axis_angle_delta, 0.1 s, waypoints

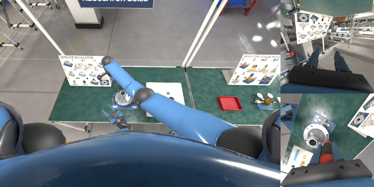R 536 198 239, 0 0 -100, 76 65 0, 30. L 347 258 176, 65 76 3, -75 63 22, 49. Base. Camera 93 2 942, 45 1 -89, 2 -100 0

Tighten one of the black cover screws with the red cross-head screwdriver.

right position: 0.0 0.1 0.1; rotation: 0.00 0.00 1.00 27.0; gripper: 0.1
left position: 0.0 0.0 0.0; rotation: 0.77 -0.64 0.03 0.2
base: 0.0 0.0 0.0
